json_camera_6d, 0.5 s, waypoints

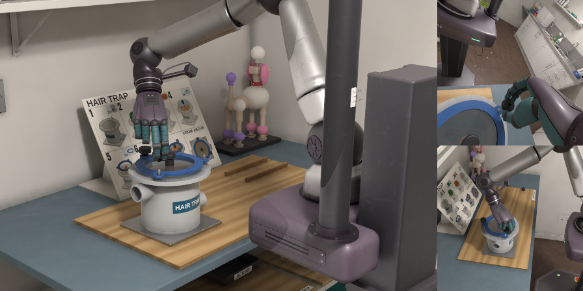R -135 16 1499, 0 96 29, 16 29 -94, 22, tips 15 28 124, 24 66 125, 7 66 125, -10 42 56, -22 42 51. Base. Camera 685, 0 -96 -29
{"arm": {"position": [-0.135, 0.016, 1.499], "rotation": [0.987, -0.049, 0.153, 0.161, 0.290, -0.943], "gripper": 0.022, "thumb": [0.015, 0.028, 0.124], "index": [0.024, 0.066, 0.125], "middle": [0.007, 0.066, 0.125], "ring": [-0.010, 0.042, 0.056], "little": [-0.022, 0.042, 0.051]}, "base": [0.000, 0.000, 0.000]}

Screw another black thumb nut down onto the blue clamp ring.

{"arm": {"position": [-0.135, 0.018, 1.499], "rotation": [0.986, -0.051, 0.161, 0.169, 0.288, -0.943], "gripper": 0.007, "thumb": [0.016, 0.040, 0.121], "index": [0.023, 0.060, 0.123], "middle": [0.007, 0.061, 0.123], "ring": [-0.010, 0.043, 0.056], "little": [-0.022, 0.042, 0.051]}, "base": [0.000, 0.000, 0.000]}
